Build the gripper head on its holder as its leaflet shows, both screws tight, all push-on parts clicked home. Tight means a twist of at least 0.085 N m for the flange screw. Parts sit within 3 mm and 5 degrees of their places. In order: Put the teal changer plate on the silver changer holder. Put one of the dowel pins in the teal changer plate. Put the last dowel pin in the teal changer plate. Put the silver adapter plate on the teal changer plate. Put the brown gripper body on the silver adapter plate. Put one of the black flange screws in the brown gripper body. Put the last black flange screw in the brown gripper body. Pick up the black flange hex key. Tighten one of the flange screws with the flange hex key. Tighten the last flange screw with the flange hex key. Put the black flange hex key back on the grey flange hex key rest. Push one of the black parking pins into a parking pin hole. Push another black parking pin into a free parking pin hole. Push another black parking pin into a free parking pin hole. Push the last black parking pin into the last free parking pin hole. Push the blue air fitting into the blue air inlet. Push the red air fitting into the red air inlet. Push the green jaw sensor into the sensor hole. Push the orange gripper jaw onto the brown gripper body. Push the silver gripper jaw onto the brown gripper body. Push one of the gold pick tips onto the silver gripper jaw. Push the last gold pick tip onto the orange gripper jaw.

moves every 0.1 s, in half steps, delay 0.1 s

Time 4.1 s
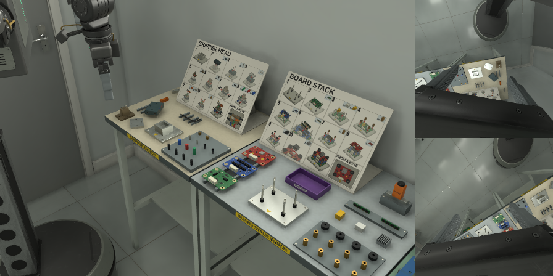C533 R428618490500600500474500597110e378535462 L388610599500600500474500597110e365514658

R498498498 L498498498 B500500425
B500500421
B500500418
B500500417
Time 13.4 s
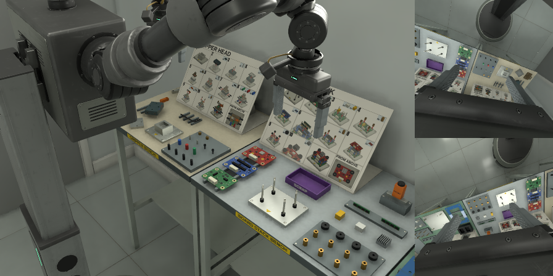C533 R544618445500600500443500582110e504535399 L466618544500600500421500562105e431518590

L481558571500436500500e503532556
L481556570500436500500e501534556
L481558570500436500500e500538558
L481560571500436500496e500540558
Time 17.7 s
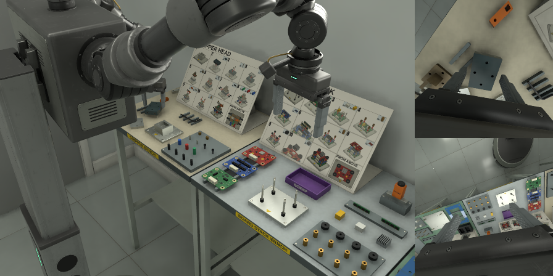C533 R544618445500600500443500582110e504535399 L437720657500600500597500475074e392609653

L500510500
L500510500
L500512500
L500512500
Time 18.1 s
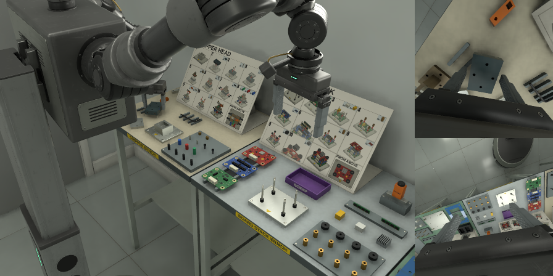C533 R544618445500600500443500582110e504535399 L437723657500600500597500475074e393610652

L500508500
L500504500
hold
hold
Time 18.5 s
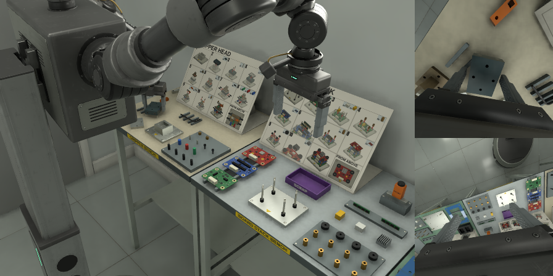C533 R544618445500600500443500582110e504535399 L437724657500600500597500475074e393611652

L500500500502502500460
L500500500502502500460
L500500500500500500460
L500500500500500500460
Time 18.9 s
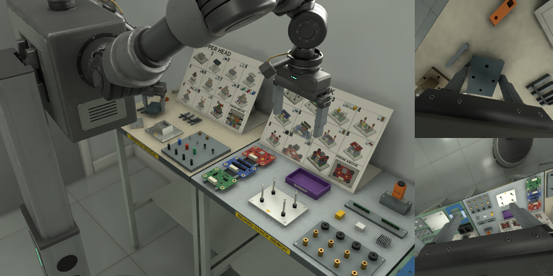C533 R544618445500600500443500582110e504535399 L437725657500600501597501474063e394611652

L500500500500500500460
L500500500500500500490
L500500500500500500490
L500500500500500500490
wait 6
L500494500
L500488500e500486502
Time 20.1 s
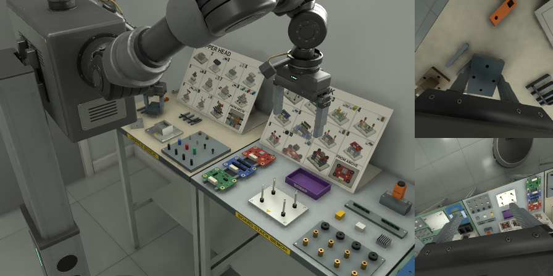C533 R544618445500600500443500582110e504535399 L437725657500600500597500474058e394611652

L500478500
L500468498500502500500
L503456488500514500500
L506454475500534500500
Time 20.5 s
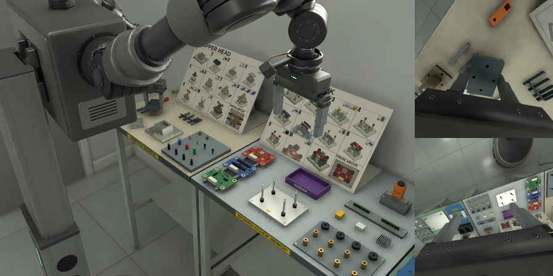C533 R544618445500600500443500582110e504535399 L437720656500600500596500472058e393608653

L512466458500560500500
L517480447500578500500
L521486439498588500500e521492497
L519486437500590500500e524496495
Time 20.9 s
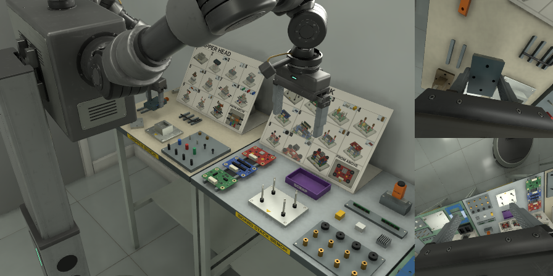C533 R544618445500600500443500582110e504535399 L440714647500600501574500433058e394603653

L520486435500592500500e532490493
L519486437500592500500e535490492
L519486437498592500500e531500491
L519486437498592500500e529504491
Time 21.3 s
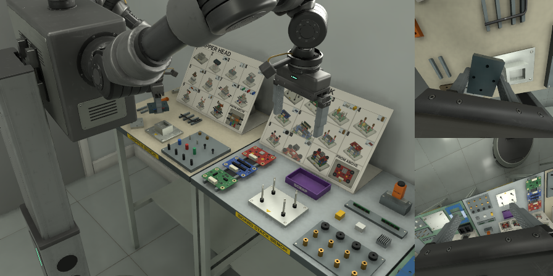C533 R544618445500600500443500582110e504535399 L444711634500600500517500401058e400602652

L519488437500592500500e540498487
L519488439500590500500e549492483
L518488441500588500500e549486483
L518492445500584500500
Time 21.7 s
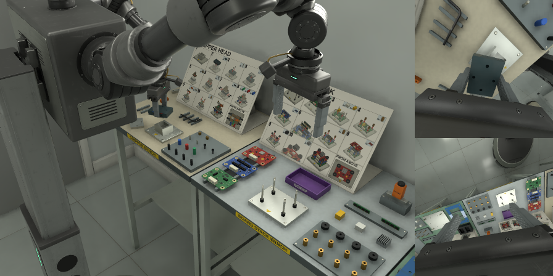C533 R544618445500600500443500582110e504535399 L448709622500600500453500412058e408601650

L510504459500558500500
L506516477498528500500
L502520492498510500500
L500514498
